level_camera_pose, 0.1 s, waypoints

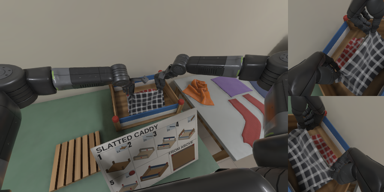R 95 461 481, 4 100 -6, -63 7 78, 0, tips 18 33 125, 22 48 125, 5 48 126, -12 47 122, -28 49 109. L -75 460 429, -1 100 -8, -9 -8 -99, 0, tips 17 -45 124, 21 -59 125, 3 -51 125, -13 -50 122, -27 -51 109. Base. Head -10 48. Camera 623, 0 74 67, 100 0 0
R524615370504600494437507578000t500500500i500500500m500500500r500500500l500500500 L481615357499600492491492401000t500500500i500500500m500500500r500500500l500500500 B500500500 E500500

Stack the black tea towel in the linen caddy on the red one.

R523619375505600494437508578001t499520493i498489496m500493496l500501500 L480619362499600493491493401000t500485493i499508497m501505497l500499500 E505500
